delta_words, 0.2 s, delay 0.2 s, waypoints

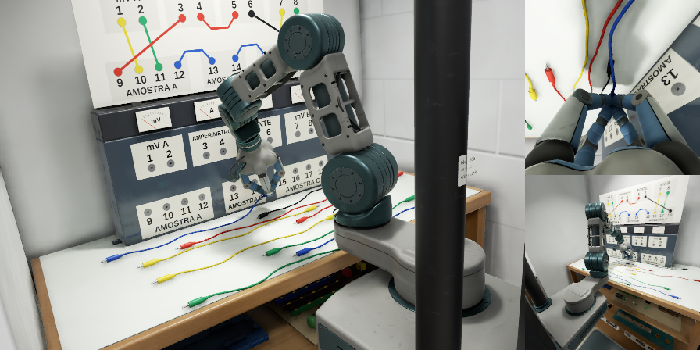R -23 364 1115, 19 88 44, -17 -41 90, 3, tips 0 -13 156, 13 0 157, 0 8 155, -9 0 155. Base. Camera 441, -3 28 96, 99 10 0

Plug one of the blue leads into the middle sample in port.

R left 13 up 7 near 13 tipnear 1 ccw 18 tipright 1 close 3t500523486i465500475m500471478r529500478 B501500500
